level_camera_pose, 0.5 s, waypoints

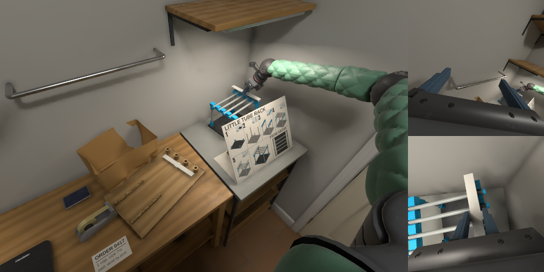R 245 598 961, -34 86 37, 74 0 68, 29. L -515 131 314, 3 7 100, 100 -6 -3, 110. Base. Head -22 45. Camera 811, 0 71 71, 100 0 0
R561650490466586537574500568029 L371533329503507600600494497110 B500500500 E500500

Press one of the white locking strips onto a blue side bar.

R564654493466587536574500568019 E501500
